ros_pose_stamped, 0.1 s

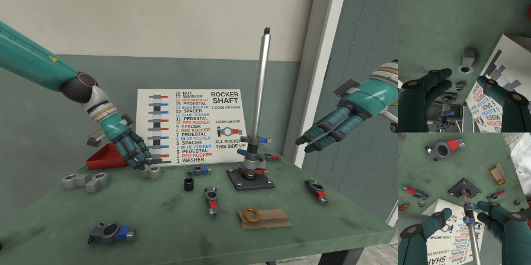R 453 -288 145, 33 51 -79, -76 64 10, 43, tips 0 -31 146, 12 29 146, -12 29 146. L 559 114 65, 5 -53 -85, 99 10 -1, 43, tips 0 30 145, 12 -30 147, -12 -29 146. Base. Head -6 17. Camera 188 -9 251, 95 -10 -29, -10 -99 0
right_pose: {position: {x: 0.4533, y: -0.2884, z: 0.1446}, orientation: {x: -0.386, y: 0.865, z: 0.176, w: 0.269}}
right_gripper: {position: 0.0429}
right_thumb: {thumb_x: 0.0000, thumb_y: -0.0308, thumb_z: 0.1455}
right_index: {index_x: 0.0115, index_y: 0.0289, index_z: 0.1462}
right_middle: {middle_x: -0.0115, middle_y: 0.0295, middle_z: 0.1464}
left_pose: {position: {x: 0.5590, y: 0.1137, z: 0.0647}, orientation: {x: 0.642, y: 0.715, z: -0.188, w: 0.202}}
left_gripper: {position: 0.0429}
left_thumb: {thumb_x: 0.0000, thumb_y: 0.0303, thumb_z: 0.1454}
left_index: {index_x: 0.0115, index_y: -0.0298, index_z: 0.1468}
left_middle: {middle_x: -0.0115, middle_y: -0.0295, middle_z: 0.1462}
base: {forward: 0.0000, left: 0.0000, turn_left: 0.000}
head: {pan: -0.101, tilt: 0.291}

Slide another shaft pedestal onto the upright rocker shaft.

right_pose: {position: {x: 0.4533, y: -0.2884, z: 0.1446}, orientation: {x: -0.386, y: 0.865, z: 0.177, w: 0.269}}
right_gripper: {position: 0.0432}
right_thumb: {thumb_x: 0.0000, thumb_y: -0.0314, thumb_z: 0.1454}
right_index: {index_x: 0.0115, index_y: 0.0291, index_z: 0.1462}
left_pose: {position: {x: 0.5612, y: 0.1049, z: 0.0527}, orientation: {x: 0.637, y: 0.719, z: -0.187, w: 0.203}}
left_thumb: {thumb_x: 0.0000, thumb_y: 0.0306, thumb_z: 0.1455}
left_index: {index_x: 0.0115, index_y: -0.0296, index_z: 0.1468}
left_middle: {middle_x: -0.0115, middle_y: -0.0292, middle_z: 0.1462}
